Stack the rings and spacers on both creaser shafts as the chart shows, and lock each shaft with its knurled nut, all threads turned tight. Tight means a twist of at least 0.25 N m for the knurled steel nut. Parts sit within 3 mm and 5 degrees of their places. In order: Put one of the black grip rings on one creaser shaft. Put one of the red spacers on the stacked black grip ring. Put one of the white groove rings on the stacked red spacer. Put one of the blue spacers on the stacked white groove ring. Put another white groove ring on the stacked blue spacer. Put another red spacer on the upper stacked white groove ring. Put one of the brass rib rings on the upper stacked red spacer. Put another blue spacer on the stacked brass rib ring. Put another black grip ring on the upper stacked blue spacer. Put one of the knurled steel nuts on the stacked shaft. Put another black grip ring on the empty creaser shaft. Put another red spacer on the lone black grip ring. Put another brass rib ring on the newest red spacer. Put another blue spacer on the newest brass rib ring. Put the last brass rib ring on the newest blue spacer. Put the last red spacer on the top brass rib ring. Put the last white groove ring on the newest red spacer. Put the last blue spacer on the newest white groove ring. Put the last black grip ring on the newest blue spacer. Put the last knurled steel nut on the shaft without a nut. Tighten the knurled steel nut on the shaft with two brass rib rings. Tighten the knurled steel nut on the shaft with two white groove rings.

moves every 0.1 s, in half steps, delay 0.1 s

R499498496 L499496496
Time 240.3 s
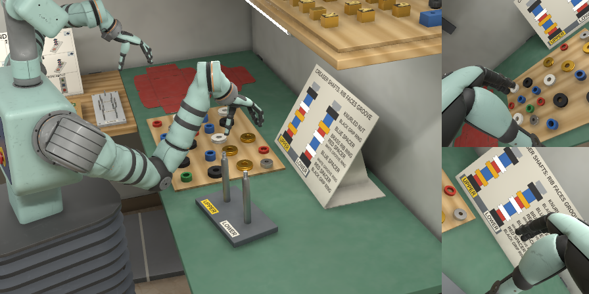C529 R507682598500600500586500551080t513490603i518589604m503590605e448695563 L428657665500600500414500449081t513510603i518411604m503410605e346631692

Re510502491
R499496498e521504479
Re528506473
Re522506477
R499498496
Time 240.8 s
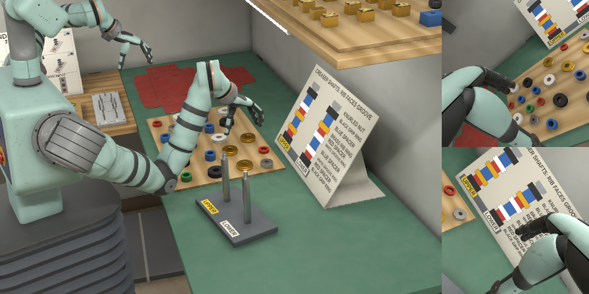C529 R507682598500600499586500551080t513490603i518589604m503590605e452695560 L428657665500600500414500449081t513510603i518411604m503410605e346631692

hold
hold
B500500499
B501500490
B504500474
B506499459
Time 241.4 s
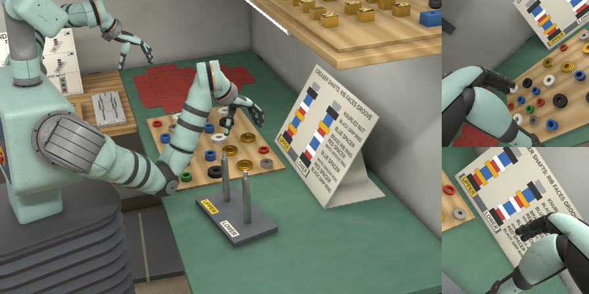C529 R507682596500600500587500550080t513490603i518589604m503590605e453696558 L429657664500600500413500450081t513510603i518411604m503410605e348631692

B508499447
B509499438
B509499434
B509499435
B508499441
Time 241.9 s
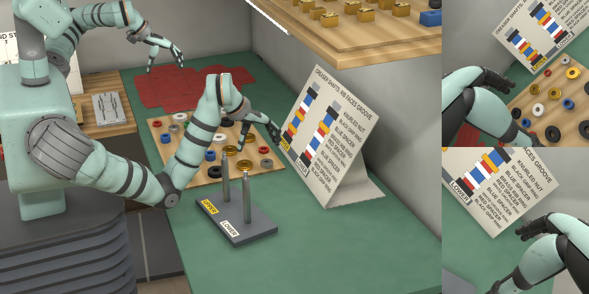C529 R517682570500600500595500530080t513490603i518589604m503590605e455696543 L454657652500600500405500470081t513510603i518411604m503410605e381631697

B507499451
B505499465
B502500481
hold
hold
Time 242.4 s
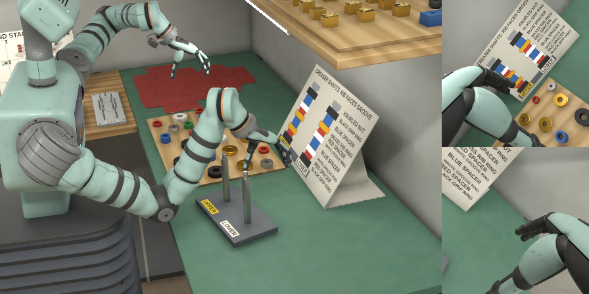C529 R519682547500600500599500514080t513490603i518589604m503590605e454696532 L471657639500600500401500486081t513510603i518411604m503410605e405631695

hold
hold
hold
hold
hold
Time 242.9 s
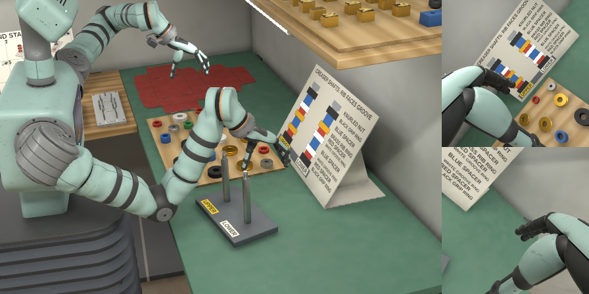C529 R519682548500600500599500514080t513490603i518589604m503590605e454696532 L471657639500600500401500486081t513510603i518411604m503410605e406631695

hold
hold
Li499500500m500506500
Li498500500m500528495
Li496500500m501547477
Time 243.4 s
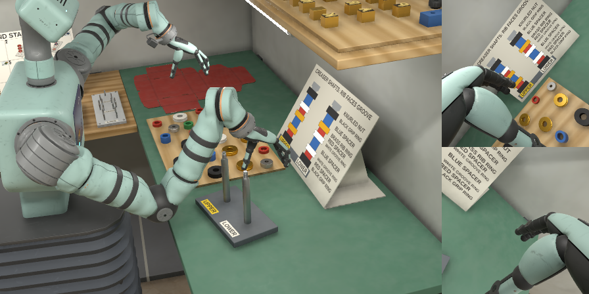C529 R519682548500600500599500515080t513490603i518589604m503590605e454696532 L471657639500600500401500486081t513510603i518411604m503412605e405631695

Li496500500m501543464
Lm503524467
Lm502508481
hold
Lm500501495
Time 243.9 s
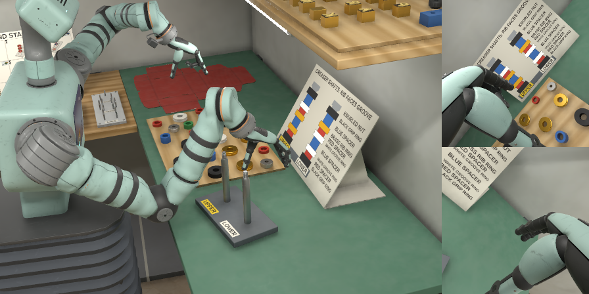C529 R519682548500600500599500515080t513490603i518589604m503590605e454696532 L471657639500600500401500486061t513511603i513412604m505463568e405631695

R496498495 Lt500498501i500503501m500500496
R492506488504500501500e498510486 Lt500496501i500505501
R483514478509500502500e491522469 Lt500495501i500505501
R469526459515500502500e481536449 Lt500495501i500504500
R458538443521500502500e468550428 Li500501499
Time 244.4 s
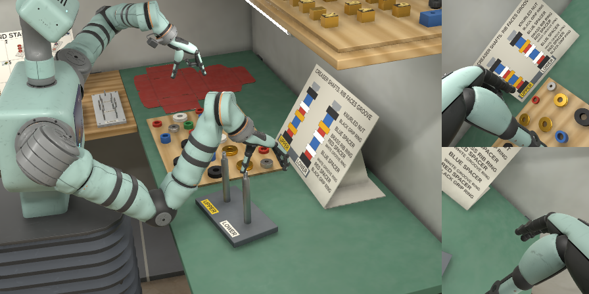C529 R517684546499600503599500514080t513490603i518589604m503590605e453698529 L471657639500600500401500486054t513508604i513419606m505463563e405631695

R454546436524500503500e460554407 Lt500497500i500498498
R454548436524500505500e453548391 Lt500497500
R452546437524500505500e444540381 Lt500492502i500504501m500500499
R455544440524500503500e435530386 Lt500501499i500499499m499500500
R466534456520500503500e445520426 Lt500494501i500508501m500500499
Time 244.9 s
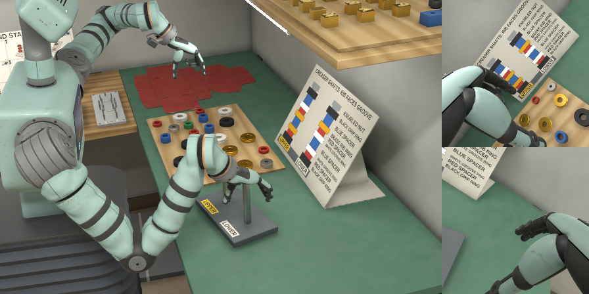C529 R505696530497597524599500514080t513490603i518589604m503590605e440712502 L471657639500600500401500486047t513501605i513420606m505463562e405631695

R477520471511500503500e462512470 Lt501479500i501522499m500500498
R488508487 Lt500503499i500496499m500500501
R497500497502500501500 Lt500498500i500500499m500500501
Lt499513498i499485499
hold
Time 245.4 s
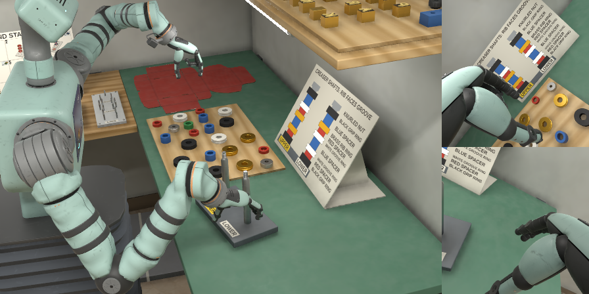C529 R500702524495594534599500514080t513490603i518589604m503590605e431715492 L471657639500600500401500486037t513495606i513427606m505464562e406631695

hold
hold
R497496497 L497496497t500501500
R495496497 L495494497
hold
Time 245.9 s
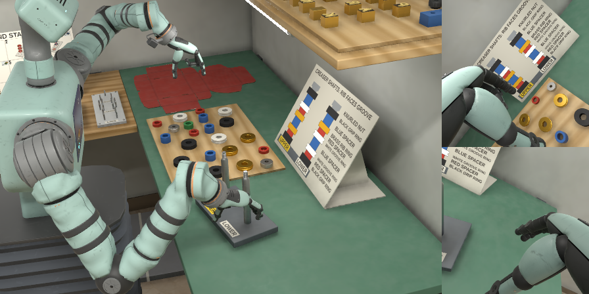C529 R500702524495594534599500514080t513490603i518589604m503590605e431715492 L471657639500600500401500486048t512502605i513419606m505463562e406631695

R498496499
hold
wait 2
L500502494500504500500
L506512484498512501500e521530500
L511524472496522501500e533558499
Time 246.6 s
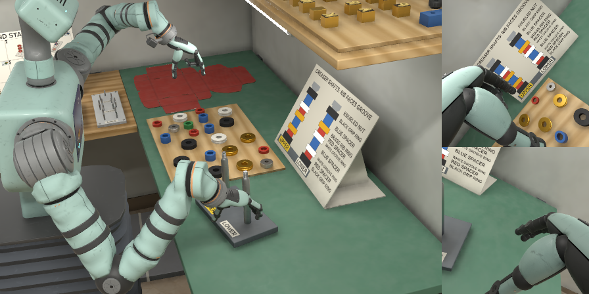C529 R500701524495594534599500514080t513490603i518589604m503590605e431715492 L471657639500600500401500487048t512502605i513419606m505463562e406631695

L513538465494530502500e538584495
L516546462489532499500e538610487
L515554464484532496500e525636478
L509562474479526494500e503658466
L506566492474516491500e475672451
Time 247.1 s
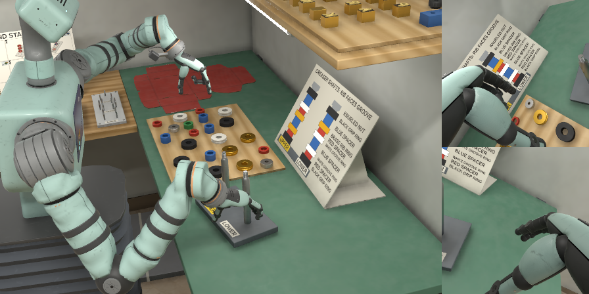C529 R500701524495594534599500514080t513490603i518589604m503590605e431715492 L475669629499600491401500514048t512502605i513419606m505463562e415657693

L500574515474506491500e447672434
L490588536476492495500e420660419
L475598557479480498500e400640406
L458606569484474503500e391614399
L444606571490472509500e394582400
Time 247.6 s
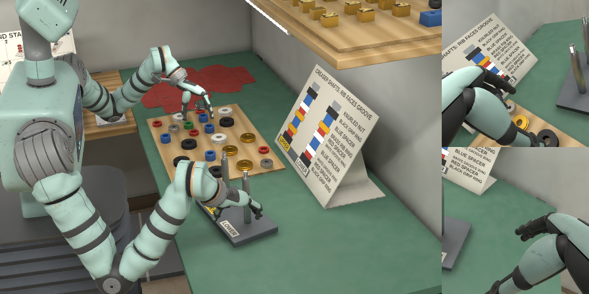C529 R500701524495594534599500514080t513490603i518589604m503590605e431715492 L474692636505594467401510513048t512502605i513419606m505463562e397702673

L435598563495472512500e406554409
L436582550498476513500e424534424
L447558534499482511500e447518449
L470530517500490506500e473508472
L489508505
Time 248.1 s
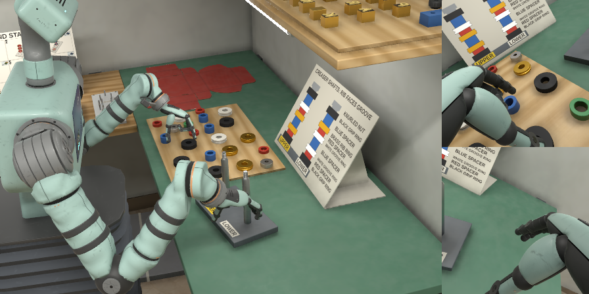C529 R499701524495594534599500514080t513490603i518589604m503590605e431715492 L458717651505592462401501489048t512502605i513419606m505463562e373716650

L498498501502500501500
hold
hold
L499496498
hold
hold
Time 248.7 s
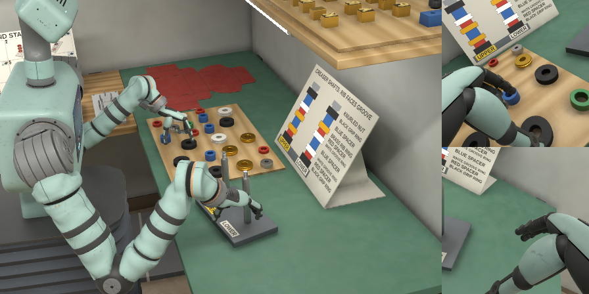C529 R500701524495594534599500514080t513490603i518589604m503590605e432715492 L457718652505593463401500487048t512502605i513419606m505463562e372716649

L502496499
hold
hold
L498500499
L498508499
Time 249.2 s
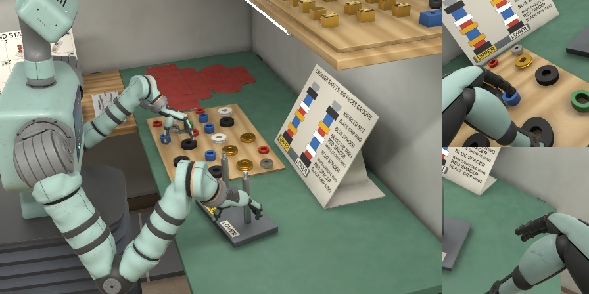C529 R500701524495594534599500514080t513490603i518589604m503590605e432715492 L457718652505593463401500487048t512502605i513419606m505463562e372716649

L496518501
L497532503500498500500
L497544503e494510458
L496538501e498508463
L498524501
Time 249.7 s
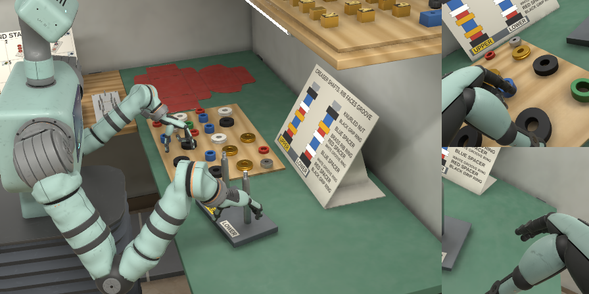C529 R500701524495594534599500514080t513490603i518589604m503590605e431715492 L457727653505593463401500487048t512502605i513419606m505463562e371718643

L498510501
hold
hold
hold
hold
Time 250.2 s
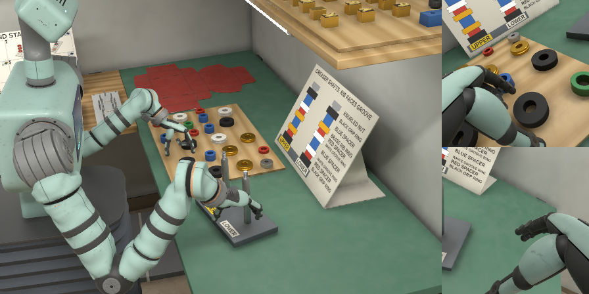C529 R500701524495594534599500514080t513490603i518589604m503590605e431715492 L457730653505593463401500487048t512502605i513419606m505463562e370718641

hold
L505498496
L515498494499504498500
L524496489499506498500
L531496487500508500500
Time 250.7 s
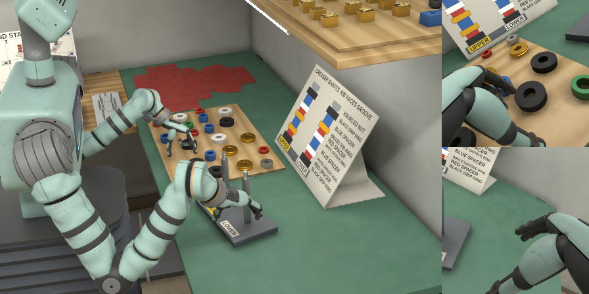C529 R500701524495594534599500514080t513490603i518589604m503590605e431715492 L459730652505593463401500488048t512502605i513419606m505463562e372719641

L526498490500508500500
L517496493500504500500
L507496496500502500500
hold
hold
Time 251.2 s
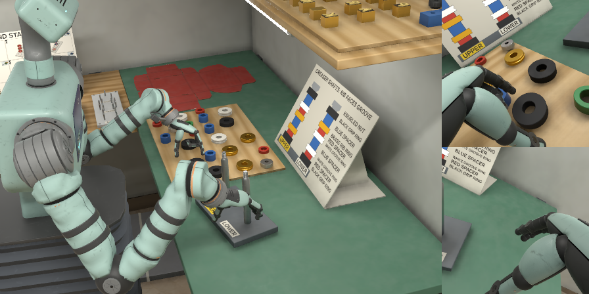C529 R500701524495594534599500514080t513490603i518589604m503590605e431715492 L464729650502593462400500493048t512502605i513419606m505463562e378719643

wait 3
L498498501
hold
hold
L505498496500502500500
L515496494500504500500
L519496492500504500500e525502499
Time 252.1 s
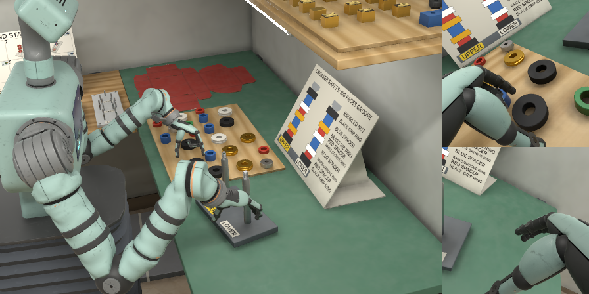C529 R500701524495594534599500514080t513490603i518589604m503590605e431715492 L465730650502593462400500494048t512502605i513419606m505463562e378719643

L519496492500504500500
L511496495
hold
hold
L498510499t500498500i500501500
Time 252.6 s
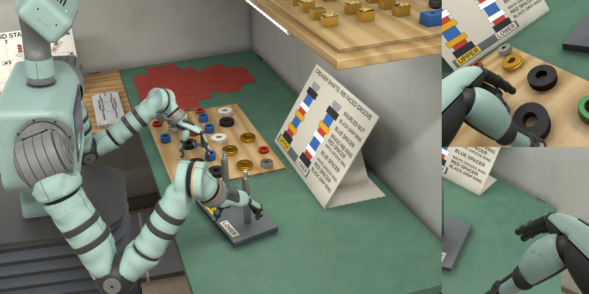C529 R500701524495594534599500514080t513490603i518589604m503590605e431715492 L469729649501593462400500496048t512502605i513419606m505463562e382719644

L499522498t500496500i500503500
L499524498
L498524499t500496500i500503500e491500496
L498518499t500497500i500503500e488498508
L498510501t500497500e489496512
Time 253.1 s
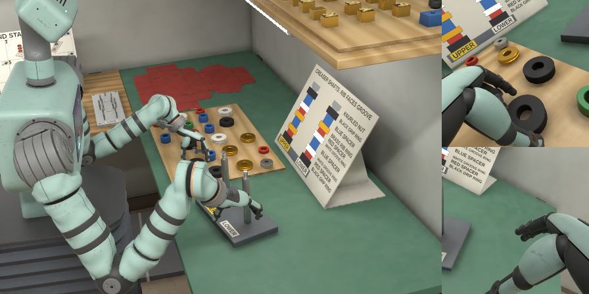C529 R500701524495594534599500514080t513490603i518589604m503590605e431715492 L469736648501593462400500497042t513498605i513423606m505463562e381719642

Lt500497500i500503500e494498508
Lt500497500
Lt500497500i500503500
Lt500497500
Lt500497500i500502500
Lt500497500i500503500
Lt500497500
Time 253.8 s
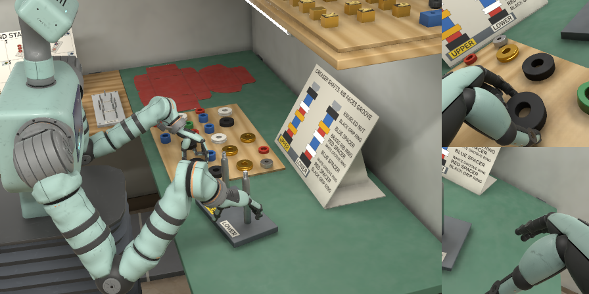C529 R500701524495594534599500514080t513490603i518589604m503590605e431715492 L469737648501593462400500496034t512492605i513428606m505463562e379719643

Lt500497500
hold
L499496498t501492499i501508499m500500498
L498482499t501486498i501515498m500500497
L499464498t501485498i501515498
L505438490502498499500t501482498i501517498m500500497
L512416478502496499500i501517498e529492527
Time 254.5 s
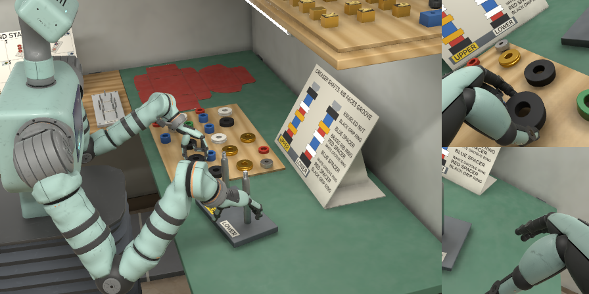C529 R500701524495594534599500514080t513490603i518589604m503590605e431715492 L469731648501593462400500496030t512490604i513431605m505463560e380718645

L521412458500492500500m500500497e545494520
L531414443498486501500e558494514
L534416438498484499500e570490511
L535418435499486498500m500500498e579486508
L536422431500486500500e590482501
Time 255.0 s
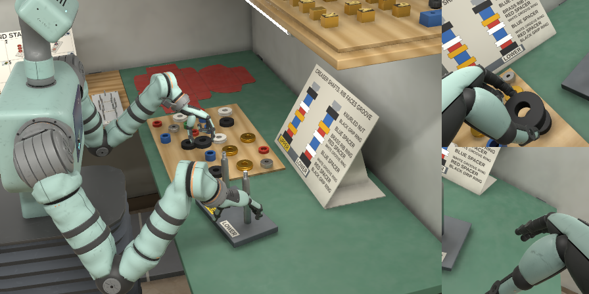C529 R500701524495594534599500514080t513490603i518589604m503590605e431715492 L477708634506593463401500485030t512489605i512431605m505463556e393716651

L537426429498486501500e596476493
L538434422498486499500t501483497m500499498e594474479
L538446416499484498500e589476463
L536456410500484500500e583476449
L536466404498486501500e576470453
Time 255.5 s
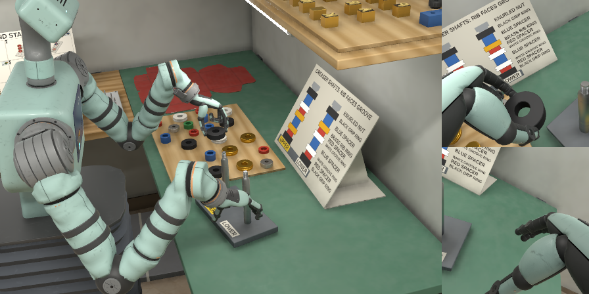C529 R500702524495594534599500514080t513490603i518589604m503590605e431715492 L488691613511593465404500471030t512489605i512431605m505462553e419710646

L535478400498486499500e565466466
L533490401498484499500e559462474
L530498404498486501500e556460477
L526502411498488501500e553454482
L518502434498490499500e541460492
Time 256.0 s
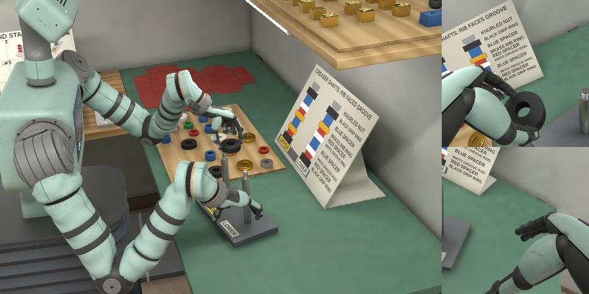C529 R500701523495594534599500514080t513490603i518589604m503590605e431715492 L499688585515593467409500458030t512489605i512431605m505462553e438700636

L512502461498494499500e525476493
L504500484
hold
hold
hold
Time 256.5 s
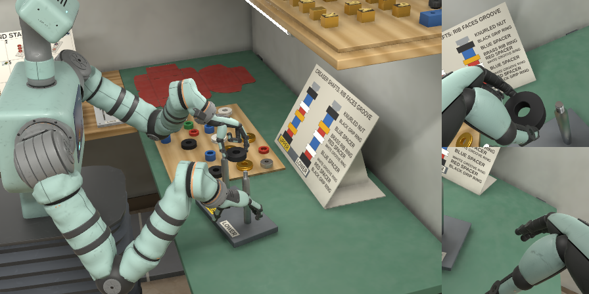C529 R500701523495594534599500514080t513490603i518589604m503590605e431715492 L501689578517593466411500455030t512489605i512431605m505462553e444694633

hold
L498498501
L502498493e507490502
L507498481e518476505
L513498467498500501500e524472497
L519500453496500499500e526472482
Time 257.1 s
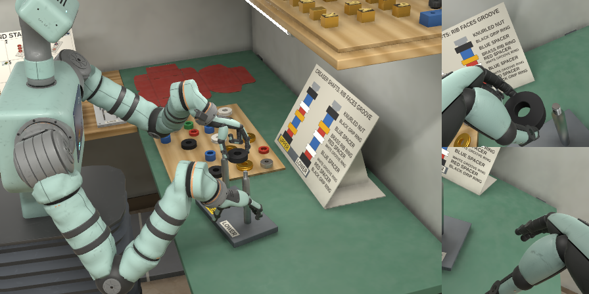C529 R500701523495594534599500514080t513490603i518589604m503590605e431715492 L502689576517593466411500455030t512489605i512431605m505462553e446692634

L518510455e519476486
L511528474e506492498
L502540491e494506508
L498546501e489514514
L497552503e486516515
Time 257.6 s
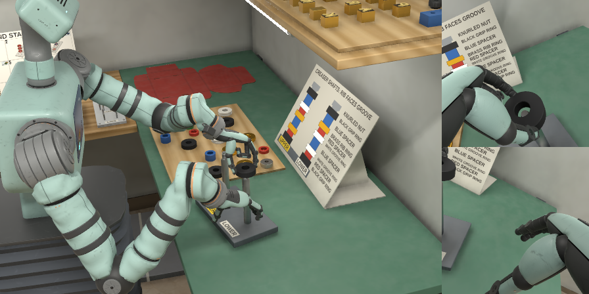C529 R500702523495594534599500514080t513490603i518589604m503590605e431715492 L507696566517592465411500455030t512489605i512431605m505462553e449688632

L496566501498500501500e482518516
L498578501e482518516
L498588501e481520514
L498590501e480520510
L498586501e483518505
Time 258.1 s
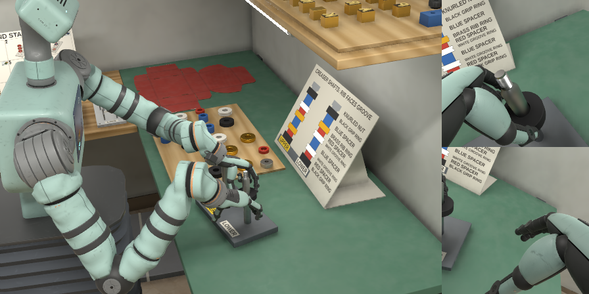C529 R500702523495594534599500514080t513490603i518589604m503590605e431715492 L507716566517592465411499455030t512489604i512431605m505462553e444694636

L498570501e486514502
L496546501e492508500
L498524501
L499508502
hold
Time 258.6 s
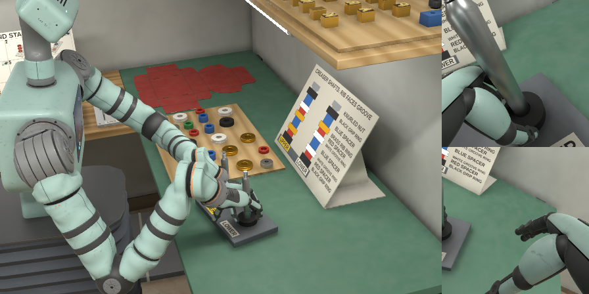C529 R500701523495594534599500514080t513490603i518589604m503590605e431715492 L507734566517592464411499455030t512489604i512430605m505462553e440697636

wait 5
L496496501
hold
hold
Lt501487499i502514499
L499498502t500496500i500505500
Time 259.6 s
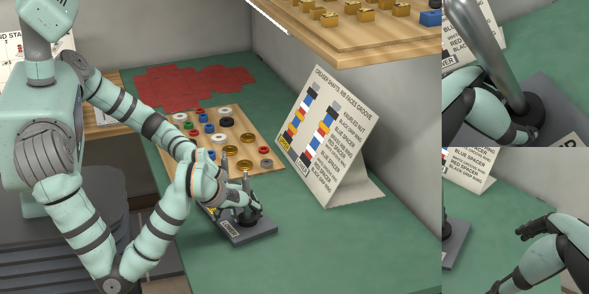C529 R500701523495594534599500514080t513490603i518589604m503590605e431715492 L506734567517592464411499455030t512489604i512430605m505462553e440697637

Lt500501500i500499500
Lt500501500
L498496501t500501500i500498500
L498492501t500502500i500498500
L496478501t500507500i500494500m500500501
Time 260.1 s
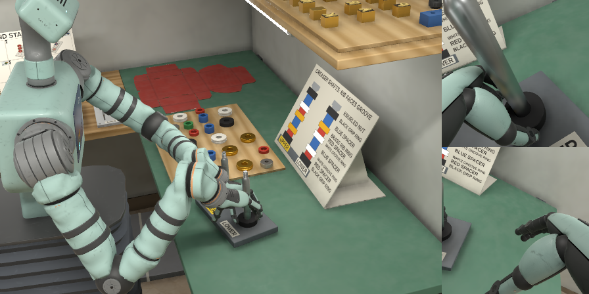C529 R500701523495594534599500514080t513490603i518589604m503590605e431715492 L506734567517592464411499455033t512491605i513428605m505462553e440697637

L497462503t501507500m500501504
L497438503t501505500i500497500m500500505
L497412503m500500505e519482501
L497396505m500500505e524476497
L495392506m500501504e522476491
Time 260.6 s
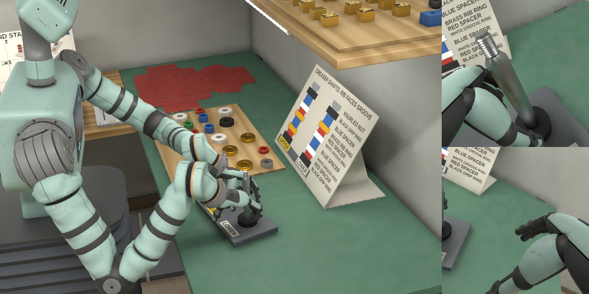C529 R500701523495594534599500514080t513490603i518589604m503590605e431715492 L506720567517592464411499455043t513498605i512423605m505463558e442695637

L495392506e523474487
L496396514e523472487
L497410534500502500500e517476508
L498430557502506499500
L499450584502510499500
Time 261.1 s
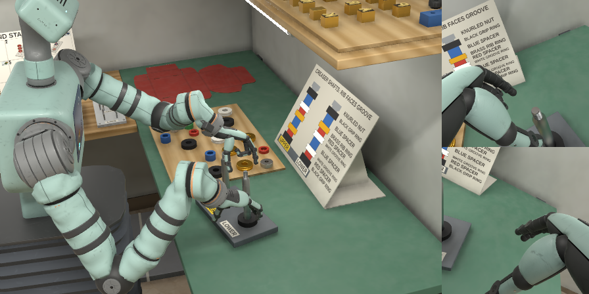C529 R500701523495594534599500514080t513490603i518589604m503590605e431715492 L506692571517592464411499455042t513498605i512423605m505464562e448688636

L502466599500510500500
L504478605500510500500
L504486607502512499500
L508498606502512499500
L514512604500512500500
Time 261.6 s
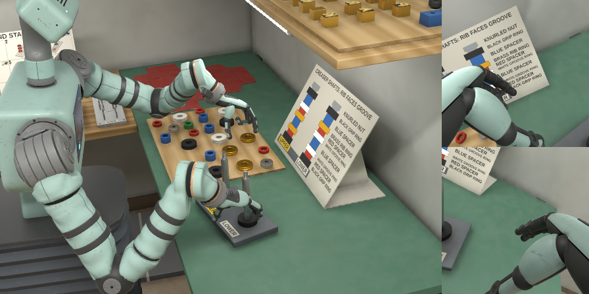C529 R500701524495594534599500514080t513490603i518589604m503590605e431715492 L507684598514592463406500465042t513498605i512423605m505464562e442686656

L517528599500512500500
L519540594502512499500
L522550589502512499500
L523556587502510499500e465520515
L523558585502510499500e471516508
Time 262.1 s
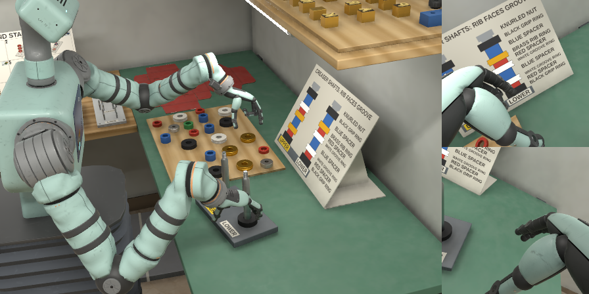C529 R500701524495594534599500514080t513490603i518589604m503590605e431715492 L512693626509592462403500476042t513498605i512423605m505464562e428688670

L522558583502512499500e479510506
L524556583502512499500
L524558583502512499500
L522558583502512499500
L522558581502510499500
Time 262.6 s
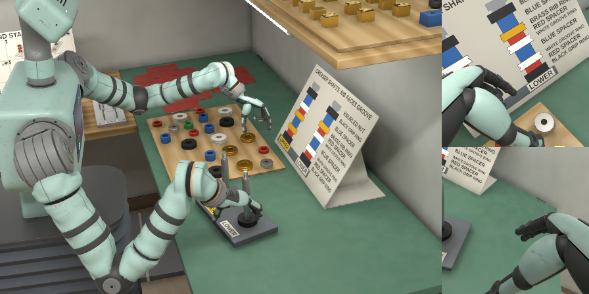C529 R500701524495594534599500514080t513490603i518589604m503590605e431715492 L519710650504592462401499488042t513498605i512423605m505464562e424690672

L520560569504508499500
L516562554504508499500
L508550529
L502534508
L499514498
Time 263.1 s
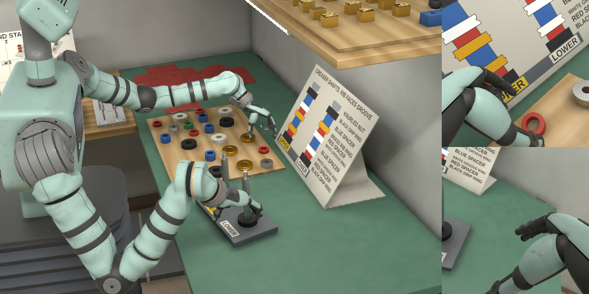C529 R500701524495594534599500514080t513490603i518589604m503590605e431715492 L524727667502593462400500495042t513498605i512423605m505464562e428689669

hold
hold
hold
hold
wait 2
L499496496
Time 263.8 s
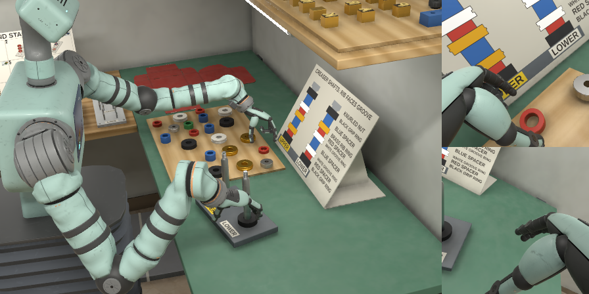C529 R500701524495594534599500514080t513490603i518589604m503590605e431715492 L525730667502593463400500495042t513498605i512423605m505464562e429689668

hold
hold
hold
L498506499t500496500i500504500
L498514499
L497520497i500504500
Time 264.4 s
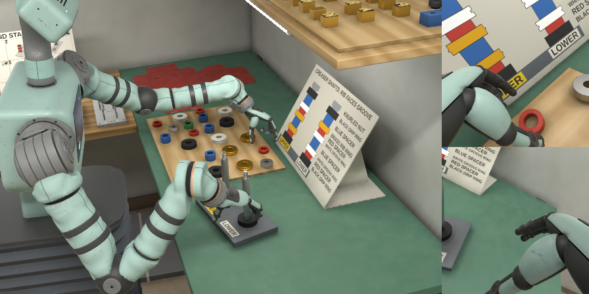C529 R500701524495594534599500514080t513490603i518589604m503590605e431715492 L525731667502593463400500495041t513498605i512424605m505464562e429689668

L497524497t500497500i500504500
L498520499t500497500i500504500
L498512499t500497500i500504500
L498506499t500497500i500505500
L498502499t500497500i500505500
